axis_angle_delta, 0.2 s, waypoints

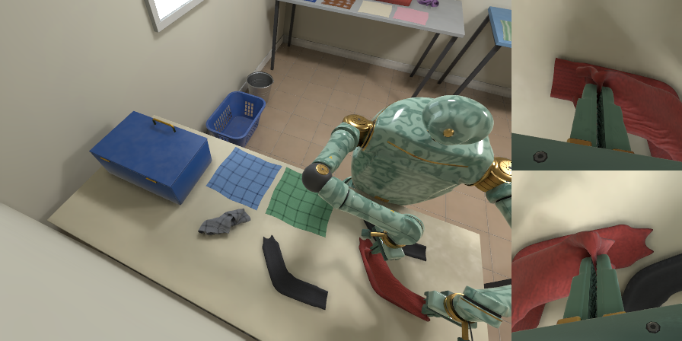R 452 -25 104, 1 0 -100, -87 -49 -1, 3. L 577 158 104, 1 -1 -100, -6 -100 1, 3. Base. Camera 852 -327 960, -51 -23 -83, -42 91 1

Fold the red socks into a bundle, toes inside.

right position: -0.5 0.0 -0.2; rotation: -0.21 0.72 -0.66 0.2; gripper: 0.4
left position: -0.5 0.0 -0.2; rotation: 0.20 0.98 0.00 0.5; gripper: 0.4
base: 0.0 0.0 0.0
